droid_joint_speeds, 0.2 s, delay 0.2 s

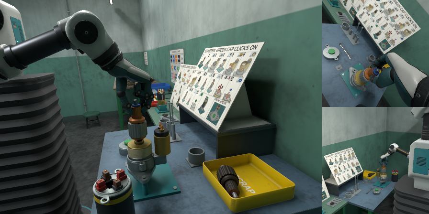R joints 17 52 94 66 -75 -21, 490 -456 226, 0 0 -100, 91 42 0, 18, tips 15 31 124, 25 66 125, 5 63 125, -10 43 56, -22 42 51. Torso joints 445. Base. Camera 461 -973 361, 18 95 -25, 98 -20 -7

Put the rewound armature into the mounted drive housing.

[-0.01, -0.02, -0.01, -0.02, 0.01, -0.01, 0.96, 0.000, 0.000, 0.000, 0.000, 0.000, 0.000, 0.000, 0.000, 0.000, 0.000, 0.000, 0.000, 0.000, 0.000, 0.000, 0.000, 0.000, 0.000, 0.00]
